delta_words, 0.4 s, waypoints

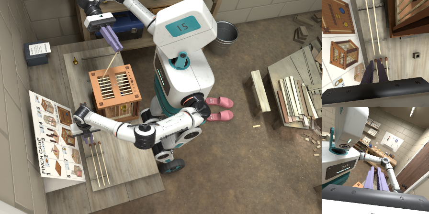R -62 968 798, 59 22 -77, -70 -32 -63, 11. L -193 1392 536, 2 100 -7, 95 0 31, 15. Base. Camera 2328, 11 87 47, 99 -12 0

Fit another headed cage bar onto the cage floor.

R right 45 up 8 away 19 tipaway 4 cw 6 tipright 16 close 11 L right 0 tipaway 0 B500500500
